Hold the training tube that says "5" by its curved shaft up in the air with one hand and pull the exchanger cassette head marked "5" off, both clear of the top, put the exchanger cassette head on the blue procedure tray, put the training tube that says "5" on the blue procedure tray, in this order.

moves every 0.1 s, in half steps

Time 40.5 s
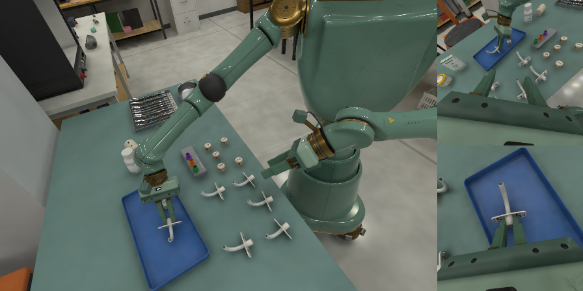C544 R443661336516583446404500471014e480596418 L516621349418558503533541585061e631595364

R502512501
R500508503
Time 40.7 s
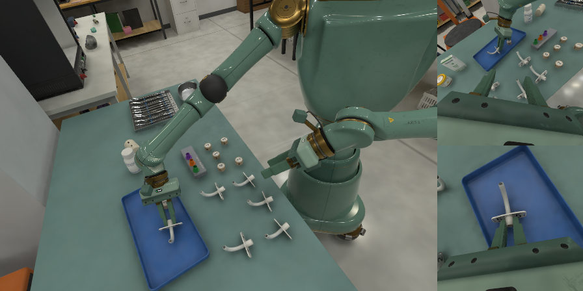C544 R443663336516583446404500471014e481597417 L516621349418558503533541585061e631595364

R500504500500500500524
hold
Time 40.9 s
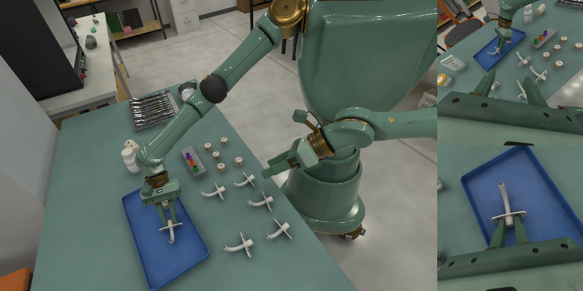C544 R443663336516583446404500471034e481597416 L516621349418558503533541585061e631595364

hold
hold
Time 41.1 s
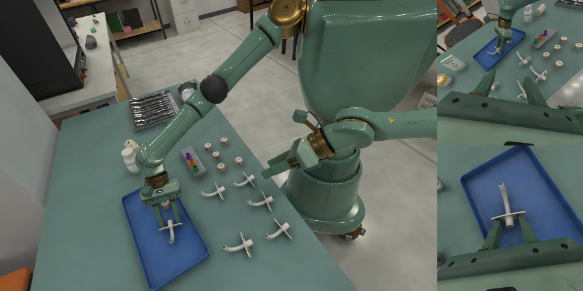C544 R443663336516583446404500471038e481597416 L516621349418558503533541585061e631595364

hold
hold
R500470500 L502498501498500499540
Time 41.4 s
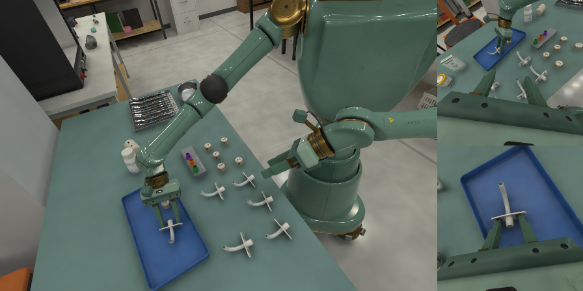C544 R443663335516583446404500471038e481597416 L516621349419558503533541585061e631595364

R500440503 L502498501498500499540
R506422515 L502498501500500500540
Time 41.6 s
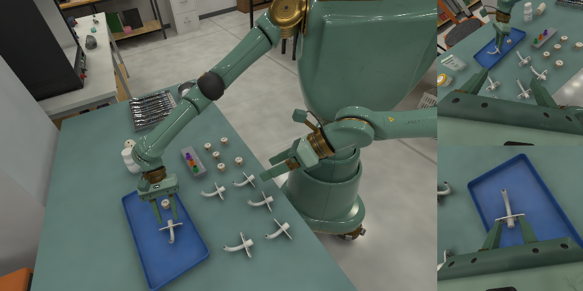C544 R443655336516583446404499471038e479596420 L516621349419558503533542585101e631595364

R515412524498500499500 L500500500500500500520
R530420540
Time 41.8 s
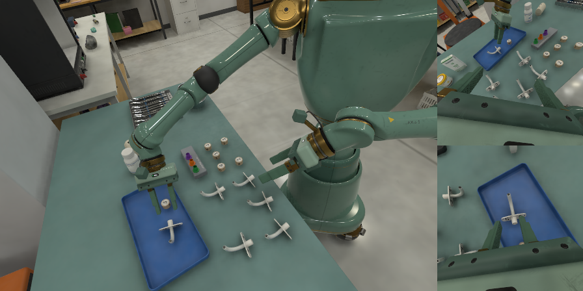C544 R445646339515583446404499472038e474594428 L516621349419558503533542585110e631595364

R542432554498500499540 L500498503
R547436560498498499540e461442598
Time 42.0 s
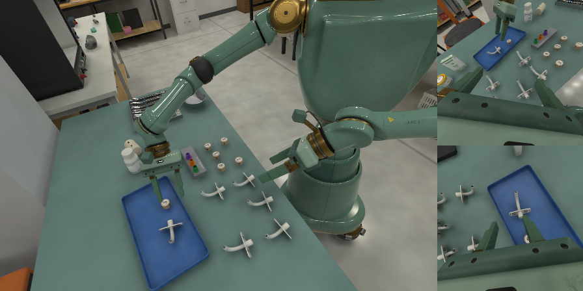C544 R450639345515582445404499472068e470590440 L516621349419558503533541585110e631595364

R545442556498498499540
R531466536500498497532
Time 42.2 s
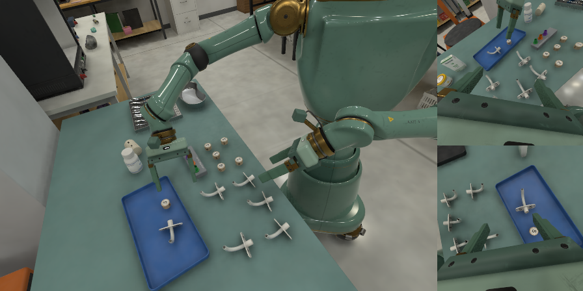C544 R454633351515582445404498472107e466582449 L516621349419558503533542585110e631595364

R513488512
hold
